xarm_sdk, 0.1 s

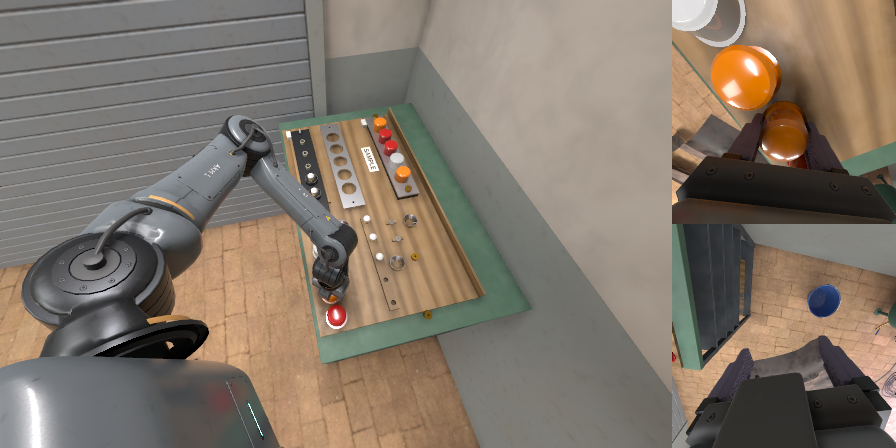R 362 -336 267, 0 0 -100, 0 -100 0, 94. L 299 227 39, 0 0 -100, 48 -88 0, 56. Base. Head 55 61. Camera 197 54 831, 27 40 -87, 82 -57 0
right.set_servo_cartesian([362.4, -336.3, 267.2, 180.0, 0.0, 0.0])
right.set_gripper_position(850)
left.set_servo_cartesian([298.6, 227.1, 38.6, 180.0, 0.0, 28.9])
left.set_gripper_position(502)
base.move(0.0, 0.0, 0.0)
head.move(55.5, 61.0)

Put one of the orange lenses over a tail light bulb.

left.set_servo_cartesian([298.6, 227.1, 46.5, 180.0, -0.1, 29.0])
left.set_gripper_position(450)
